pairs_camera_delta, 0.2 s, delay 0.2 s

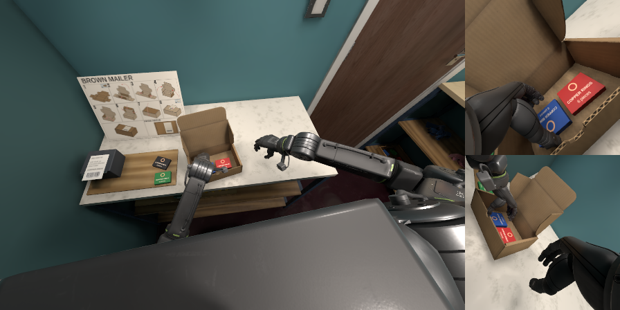R 120 -9 635, -10 42 90, -69 -68 24, 33, tips 13 17 104, 18 62 105, 4 62 105, -10 62 102, -24 64 92. L -111 52 703, 0 49 87, 23 85 -47, 68, tips 13 1 105, 17 -80 106, 3 -80 105, -11 -80 102, -23 -79 90. Base. Camera 668, 0 -50 -86

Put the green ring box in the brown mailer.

R: position x=+0 y=+0 z=+0 rotation rx=+0.0 ry=+0.1 rz=+0.0 grip=-1 thumb thumb_x=+0 thumb_y=+0 thumb_z=+0 index index_x=+0 index_y=+0 index_z=+0 middle middle_x=+0 middle_y=+0 middle_z=+0 ring ring_x=+0 ring_y=+0 ring_z=+0 little little_x=+0 little_y=+0 little_z=+0 | L: position x=+11 y=-13 z=-83 rotation rx=+8.4 ry=+0.4 rz=+4.4 grip=+1 thumb thumb_x=+0 thumb_y=+0 thumb_z=+0 index index_x=+0 index_y=+0 index_z=+0 middle middle_x=+0 middle_y=+0 middle_z=+0 ring ring_x=+0 ring_y=+0 ring_z=+0 little little_x=+0 little_y=-1 little_z=+0 | base forward=+0 left=+0 turn_left=+0.0
